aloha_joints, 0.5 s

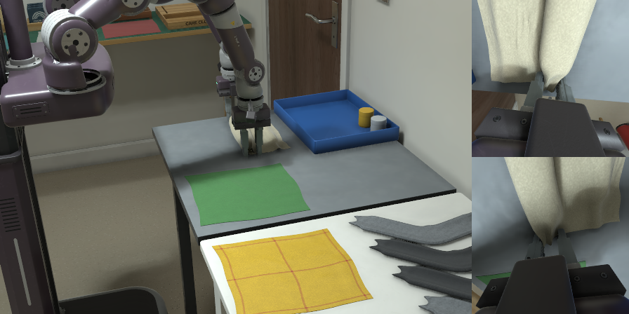R joints -11 60 18 81 1 22 -75, 486 -101 15, 0 0 -100, 100 -7 0, 26. L joints -5 58 24 73 0 25 -90, 505 150 16, 0 0 -100, -100 7 0, 25. Torso joints 772. Base. Camera 70 -1647 766, 21 88 -43, 97 -25 -5
[-0.086, 1.008, 0.413, 1.276, 0.005, 0.441, -1.564, 0.27, -0.201, 1.040, 0.306, 1.413, 0.013, 0.383, -1.308, 0.28, 0.772, 0.000, 0.000, 0.000]

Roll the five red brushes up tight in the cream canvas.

[-0.086, 1.008, 0.413, 1.276, 0.005, 0.441, -1.564, 0.27, -0.200, 1.041, 0.304, 1.411, 0.013, 0.386, -1.309, 0.24, 0.772, 0.000, 0.000, 0.000]
